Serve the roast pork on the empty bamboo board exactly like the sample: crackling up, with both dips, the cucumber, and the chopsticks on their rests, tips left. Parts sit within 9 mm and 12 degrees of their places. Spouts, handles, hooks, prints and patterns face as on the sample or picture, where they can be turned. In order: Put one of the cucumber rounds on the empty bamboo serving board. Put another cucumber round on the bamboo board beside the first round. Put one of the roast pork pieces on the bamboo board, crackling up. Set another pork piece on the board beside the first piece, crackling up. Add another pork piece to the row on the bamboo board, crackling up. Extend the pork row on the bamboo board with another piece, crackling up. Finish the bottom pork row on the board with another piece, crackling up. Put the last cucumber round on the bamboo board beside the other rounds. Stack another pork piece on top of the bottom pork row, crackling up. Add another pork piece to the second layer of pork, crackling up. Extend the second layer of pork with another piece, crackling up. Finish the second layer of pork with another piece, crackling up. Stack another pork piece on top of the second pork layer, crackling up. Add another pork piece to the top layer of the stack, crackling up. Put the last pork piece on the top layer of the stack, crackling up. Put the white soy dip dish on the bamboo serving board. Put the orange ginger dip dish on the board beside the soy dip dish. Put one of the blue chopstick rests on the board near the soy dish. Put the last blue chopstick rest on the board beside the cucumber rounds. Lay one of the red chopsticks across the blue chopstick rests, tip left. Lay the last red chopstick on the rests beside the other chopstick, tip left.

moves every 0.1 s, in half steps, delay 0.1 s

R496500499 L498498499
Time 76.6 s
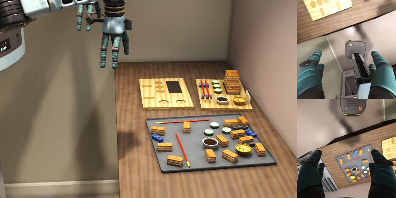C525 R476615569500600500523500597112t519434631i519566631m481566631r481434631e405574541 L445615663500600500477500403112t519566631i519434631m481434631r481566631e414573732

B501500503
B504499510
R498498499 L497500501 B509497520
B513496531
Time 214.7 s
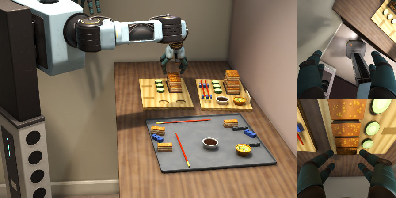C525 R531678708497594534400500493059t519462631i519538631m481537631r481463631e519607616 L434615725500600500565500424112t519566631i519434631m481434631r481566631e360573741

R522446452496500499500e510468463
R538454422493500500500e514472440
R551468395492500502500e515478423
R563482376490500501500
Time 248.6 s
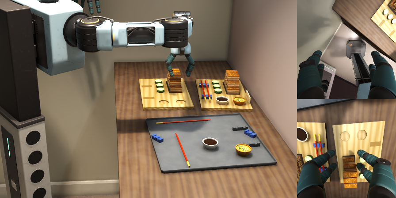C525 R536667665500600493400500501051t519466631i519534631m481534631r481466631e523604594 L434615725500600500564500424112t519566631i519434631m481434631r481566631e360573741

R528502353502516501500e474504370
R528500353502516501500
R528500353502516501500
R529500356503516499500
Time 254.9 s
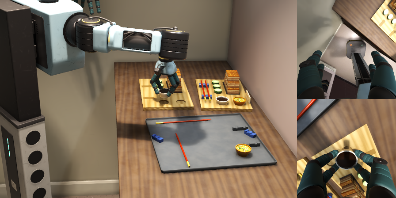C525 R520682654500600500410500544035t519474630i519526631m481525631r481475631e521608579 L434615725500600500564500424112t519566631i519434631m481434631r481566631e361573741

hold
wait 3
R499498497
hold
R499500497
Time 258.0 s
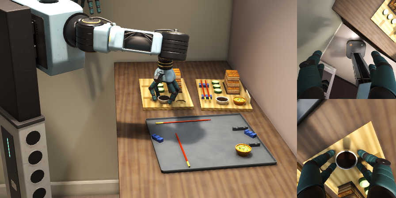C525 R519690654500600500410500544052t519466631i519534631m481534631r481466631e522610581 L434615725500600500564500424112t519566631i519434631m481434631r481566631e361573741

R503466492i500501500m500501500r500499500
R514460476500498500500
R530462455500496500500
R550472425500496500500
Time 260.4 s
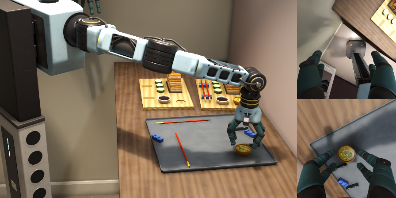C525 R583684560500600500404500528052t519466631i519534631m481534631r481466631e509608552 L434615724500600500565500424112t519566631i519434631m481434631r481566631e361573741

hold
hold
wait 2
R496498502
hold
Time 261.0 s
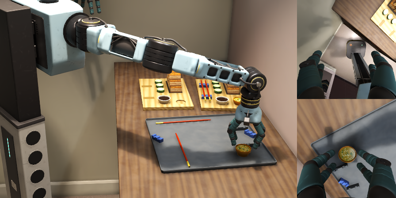C525 R583684560500600500404500528052t519466631i519534631m481534631r481466631e510608552 L434615724500600500564500424112t519566631i519434631m481434631r481566631e361573741

R496496502
hold
hold
hold
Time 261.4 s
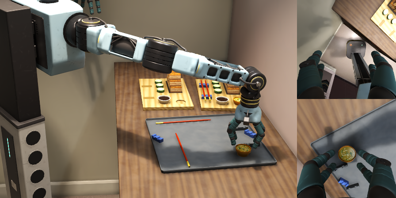C525 R583684560500600500404500528052t519466631i519534631m481534631r481466631e509608552 L434615724500600500565500424112t519566631i519434631m481434631r481566631e361573741

R496510499
R494522498
R495530497
R497532498t500506500i500494500m500494500r500506500
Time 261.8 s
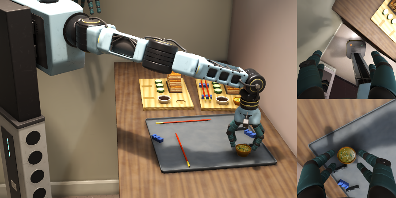C525 R583687560500600500404500528052t519466631i519534631m481534631r481466631e510609552 L434615724500600500564500424112t519566631i519434631m481434631r481566631e361573741

R496526499500500500500t500501500i500498500m500498500r500502500
R497516501t500505499i500492499m500492499r500508499
Rt500505500i500495500m500495500r500505500
R497500501i500495500m500495500r500505500
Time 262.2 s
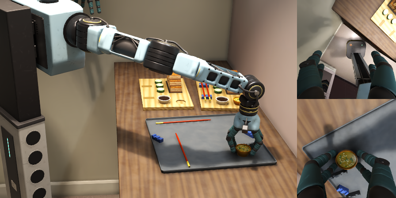C525 R583691560500600500404500528044t519470631i519530631m481530631r481470631e511610554 L434615724500600500564500424112t519566631i519434631m481434631r481566631e361573741

Rt500504500i500496500m500495500r500505500
Rt500505500i500495500m500495500r500505500
Rt500502500i500498500m500497500r500503500
Rt500505499i500493498m500493498r500507498
R497494501t500507498i500488497m500488497r500512497
R497488501
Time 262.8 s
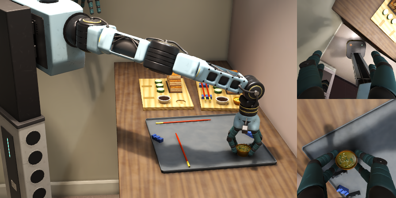C525 R583691560500600500404500528035t519475631i519526631m481526631r481474631e511610554 L434615724500600500565500424112t519566631i519434631m481434631r481566631e361573741

R496474502r500511497
R494458506500504500500m500489497
R488438518500510500500
R480426537500520500500
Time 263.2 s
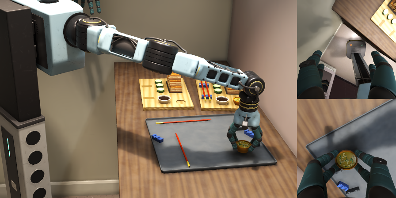C525 R582687561500600500404500529034t519475631i519525631m481525631r481475631e510609553 L434615724500600500564500424112t519566631i519434631m481434631r481566631e361573741

R468426563500532500500
R455434585500544500500
R447450604500554500500
R442468615502560501500
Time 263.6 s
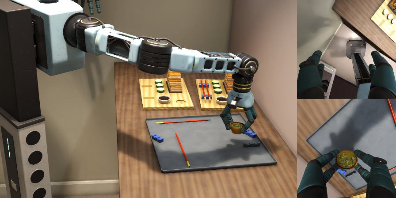C525 R577675572501600500413501549034t519475631i519525631m481525631r481475631e506607547 L434615724500600500565500424112t519566631i519434631m481434631r481566631e361573741

R439484620501562503500
R438494622501564503500
R438498622501564503500
R438498622502564501500
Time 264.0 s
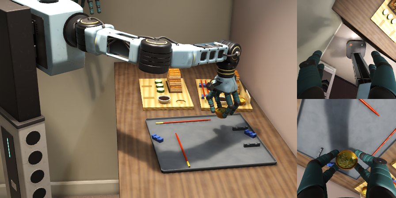C525 R567672593500600499437501578034t519475631i519525631m481525631r481475631e506606547 L434615724500600500565500424112t519566631i519434631m481434631r481566631e361573741

R438500622502564501500
R438500622502564501500e532492545 Le500500500
R438500622502562501500e535490552
R438500622502562501500e537490560
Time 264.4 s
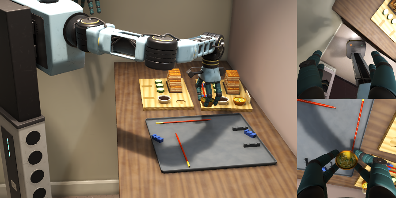C525 R557672615500600499472501596034t519475631i519525631m481525631r481475631e510606553 L434615724500600500564500424112t519566631i519434631m481434631r481566631e361573741

R436506621502564501500e538496569
R437514619502564501500e536496577
R438526618502562501500
R443536614503558499500
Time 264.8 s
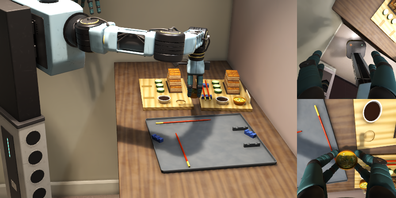C525 R546673636500600499511501599034t519475631i519525631m481525631r481475631e517605565 L434615724500600500564500424112t519566631i519434631m481434631r481566631e361573741

R450540597502550501500
R459538576502540501500
R472528549502526501500
R484516528503514499500
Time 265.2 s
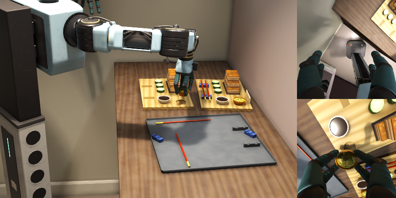C525 R538680653500600499540501592034t519475631i519525631m481525631r481475631e521607579 L434615725500600500564500424112t519566631i519434631m481434631r481566631e361573741

R492506509
R497502501
R498500499
hold
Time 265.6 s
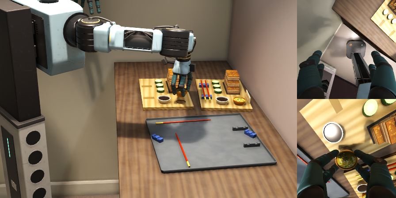C525 R537682655500600500543500590034t519475631i519525631m481525631r481475631e522608582 L434615724500600500564500424112t519566631i519434631m481434631r481566631e360573741

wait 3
R499500497
hold
hold
R499498497
hold
hold
R498504499
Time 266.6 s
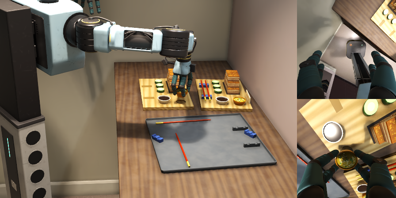C525 R537682655500600500543500590034t519475631i519525631m481525631r481475631e522608582 L434615725500600500564500424112t519566631i519434631m481434631r481566631e360573741

R496510499
R496518499500502500500
R496524499
R498526499
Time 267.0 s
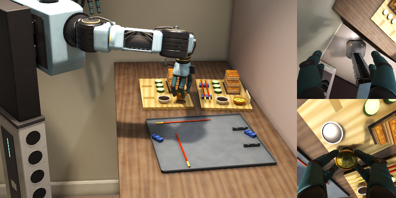C525 R537684655500600500544500590034t519475631i519525631m481525631r481475631e522608582 L434615725500600500564500424112t519566631i519434631m481434631r481566631e360573741

R497526498
R498520499
R498516499e502498508
Re501496506
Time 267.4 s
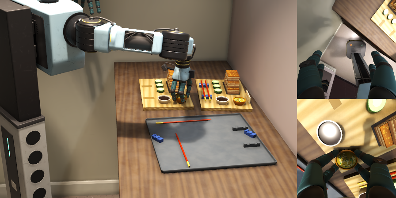C525 R537689655500600500544500590034t519475631i519525631m481525631r481475631e522610583 L434615725500600500565500424112t519566631i519434631m481434631r481566631e360573741

R498504499t499504499i500492498m500492498r500508498
Rt500502499i500497499m500497499r500503499
Rt500499500i500501500m500501500r500499500
Rt500497500i500503500m500503500r500497500
Rt500495500i500505500m500505500r500495500
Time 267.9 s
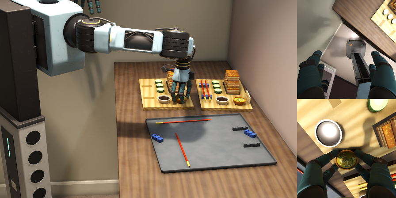C525 R537690655500600500544500590036t519474631i519526631m481526631r481474631e522610584 L434615725500600500564500424112t519566631i519434631m481434631r481566631e361573741

Rt500492500i500508500m500508500r500491500
Rm500508500r500493500
Ri500504500m500504500r500496500
hold
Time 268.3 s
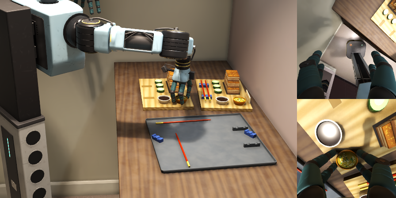C525 R537690655500600500544500590049t519467631i519533631m481533631r481467631e522610584 L434615725500600500564500424112t519566631i519434631m481434631r481566631e361573741

hold
R498496499
R498490499
R498476499
R498460499i500501500r500499500
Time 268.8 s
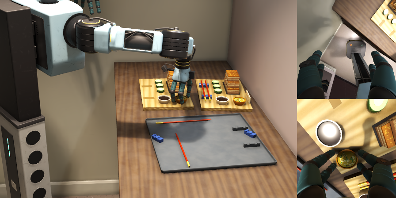C525 R537689655500600500544500590052t519466631i519534631m481534631r481466631e522610584 L434615725500600500565500424112t519566631i519434631m481434631r481566631e361574741

R501440496
R507424490498500499500
R522418474497500498500
R537420455493500496500
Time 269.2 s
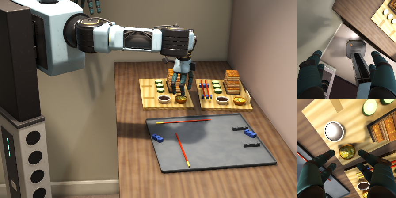C525 R538678654500600500544500590053t519466631i519535631m481534631r481466631e522607581 L434615725500600500564500424112t519566631i519434631m481434631r481566631e361574741

R558434431490500493500
R575452413488500492500e489480459
R588472400487500491500
R595486393485500490500
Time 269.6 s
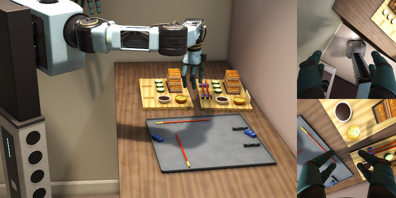C525 R549667642504600495544503590053t519466631i519535631m481534631r481466631e520603574 L434615725500600500564500424112t519566631i519434631m481434631r481566631e361573741

R598496390484502487500
R596498388484502487500
R595504390484502487500
R595508390484502487500
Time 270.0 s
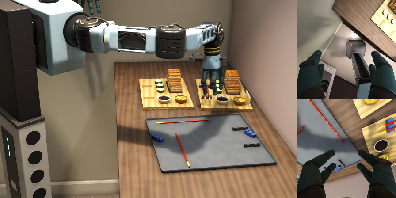C525 R566666622510599486545508589053t519466631i519535631m481534631r481466631e518603567 L434615724500600500565500424112t519566631i519434631m481434631r481566631e360573741

R596522388484502487500e498506496
R596536388484502487500e502508504
R594548392484502487500e506510516
R590556397484502487500
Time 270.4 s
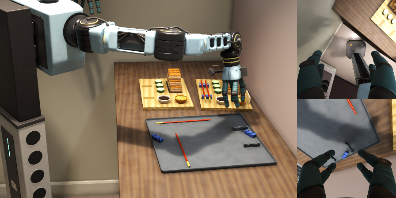C525 R584670602516596478547513588053t519466631i519535631m481534631r481466631e517604566 L434615724500600500565500424112t519566631i519434631m481434631r481566631e360573741

R578552412487500487500
R561544430491500489500
R538530453493500493500
R521516473494500494500
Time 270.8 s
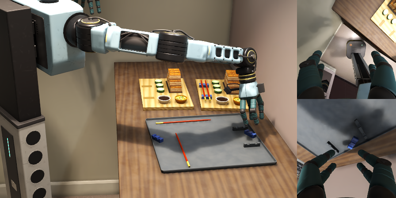C525 R597679587521593471548516586053t519466631i519535631m481534631r481466631e519607570 L434615724500600500564500424112t519566631i519434631m481434631r481566631e360573741

hold
hold
R498500499
hold
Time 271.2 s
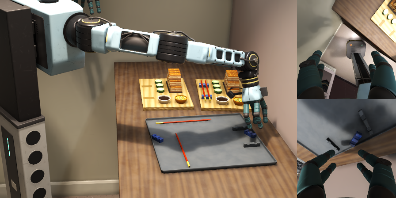C525 R599681585523593470548516586053t519466631i519535631m481534631r481466631e519609572 L434615724500600500564500424112t519566631i519434631m481434631r481566631e360573741

hold
R497506501
R496514499
R494524501
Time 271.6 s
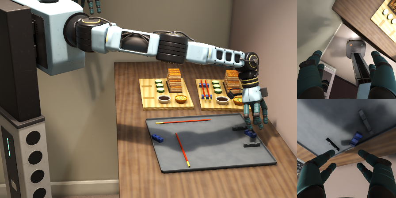C525 R599682585523592469549516586053t519466631i519535631m481534631r481466631e519609572 L434615724500600500565500424112t519566631i519434631m481434631r481566631e360573741

R494528501
R497528501
R497522501
R497514501
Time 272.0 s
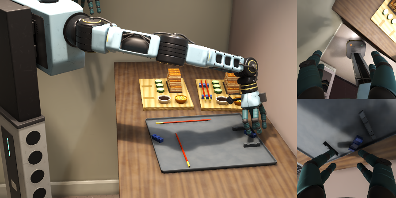C525 R599687585523592469548517586053t519466631i519535631m481534631r481466631e520611573 L434615724500600500564500424112t519566631i519434631m481434631r481566631e360573741

R496508499
R492502497
R489500495
R481498489
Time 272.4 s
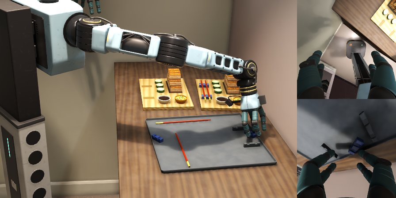C525 R599689585523592469548516586053t519466631i519535631m481534631r481466631e520612573 L434615724500600500564500424112t519566631i519434631m481434631r481566631e360573741

R475498483
R474498485
R481498489502500501500
R489494495
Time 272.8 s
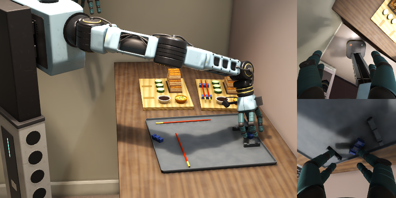C525 R595689583523592469548516586053t519466631i519535631m481534631r481466631e518611568 L434615724500600500565500424112t519566631i519434631m481434631r481566631e360573741

R495490497
R497482501
R497474501
R497470501
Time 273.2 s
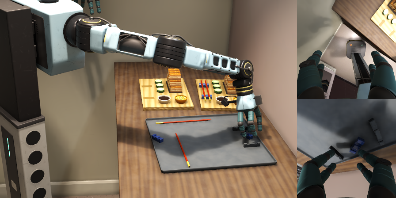C525 R594687582523593470548516586053t519466631i519535631m481534631r481466631e517610566 L434615724500600500565500424112t519566631i519434631m481434631r481566631e361573741

R497472498
R498478499
R498484499
hold
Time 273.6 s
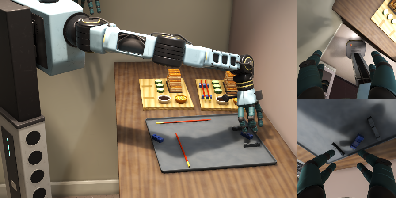C525 R594682582523593470548516586053t519466631i519535631m481534631r481466631e517609565 L434615724500600500564500424112t519566631i519434631m481434631r481566631e361573741

hold
hold
R497494501
R497488501
R497476501
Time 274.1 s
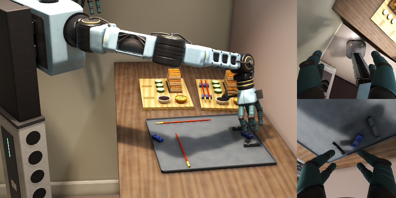C525 R594682582522593470548516586053t519466631i519535631m481534631r481466631e517609565 L434615724500600500564500424112t519566631i519434631m481434631r481566631e361573741

R497466501499502497500t500506500i500494500m500494500r500506500
R496460502500508493500t500512500i500488500m500488500r500512500
R496462507501516488500i500488500m500488500r500512500e499486494
R495476511499526480500t500501500i500498500m500498500r500502500e501490498
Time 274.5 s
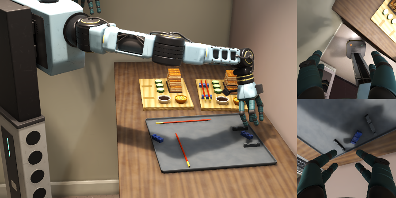C525 R594676583524592469551515585039t519473631i519528631m481528631r481472631e516607563 L434615724500600500565500424112t519566631i519434631m481434631r481566631e361573741

R496494514498534474500t500504499i500493498m500492498r500508498e504496505
R495516518496538471500t500501500i500499500m500498500r500502500e507504514
R495528518494538469500t500505500i500493499m500493499r500507499
R496536517492534473500t500506499i500490498m500490498r500510498
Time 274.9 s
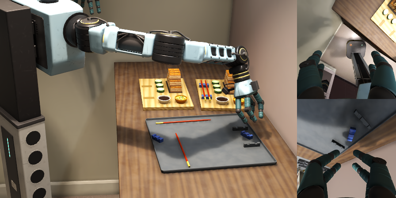C525 R594676585531587462569507572030t519477630i519523630m481522631r481478630e516606563 L434615724500600500565500424112t519566631i519434631m481434631r481566631e361573741

R496534514493528478500t499500500i500499500m500499500r500501500
R497524508496518485500t500503499i500496499m500495499r500505499
R496514502497510491500t500498501i500504502m500505502r500496502
R497506501498504496500m500504501
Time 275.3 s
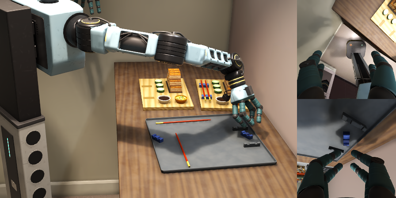C525 R594681587535581453580500560022t519480630i519518630m481517630r481483630e518608568 L434615724500600500564500424112t519566631i519434631m481434631r481566631e361573741

Rr500496501
hold
hold
R497506501
R497516501
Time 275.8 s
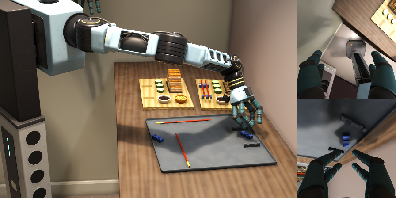C525 R594682587535581452581500559026t519479631i519521631m481521631r481480631e519609569 L434615724500600500564500424112t519566631i519434631m481434631r481566631e360573741

R497528501502500501500
R497536501
R497534498
R497528498t500505500i500494500m500495500r500505500
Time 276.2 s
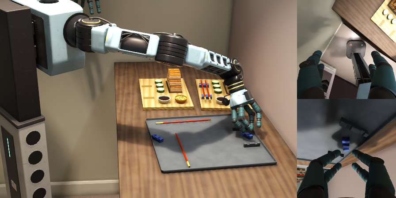C525 R594687587534581453581500559026t519479631i519521631m481521631r481479631e519611571 L434615724500600500564500424112t519566631i519434631m481434631r481566631e361573741

R497518498
Rt500505500
R497502501t500505500i500495500m500495500r500505500
Rt500501500i500498500m500499500r500501500
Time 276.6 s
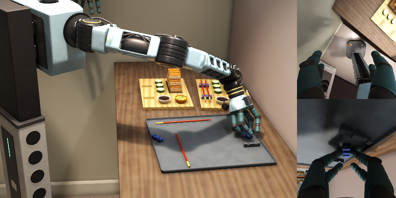C525 R594691587534581453581500559016t519483631i519516631m481517631r481483631e519612572 L434615724500600500564500424112t519566631i519434631m481434631r481566631e360573741

Rt500503498i500493497m500495498r500505498
Rt500506497i500489495m500492496r500508496
Ri500490496m500492497r500508497
hold
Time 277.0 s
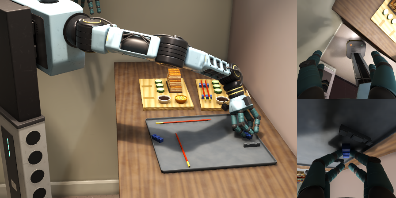C525 R594691587534581453581500559013t519485630i519514631m481511629r481490629e519612572 L434615724500600500565500424112t519566631i519434631m481434631r481566631e361573741

R497494501t500505499i500493498m500499500r500501500
R497488501t500503500i500496499m500503502r500497502
R496474502m500504502r500496502
R492460504500498500500
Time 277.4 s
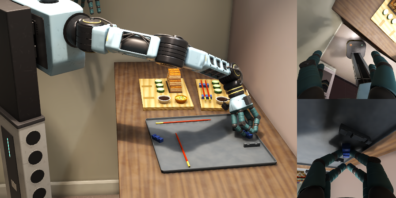C525 R594690587534581453581500559013t519485631i519514631m481509629r481491629e519612572 L434615724500600500564500424112t519566631i519434631m481434631r481566631e361573741

R481448514500494500500
R464442529500490500500
R439450548500482500500
R417464567500474500500t500504498i500494498m500499499r500501499e488482468
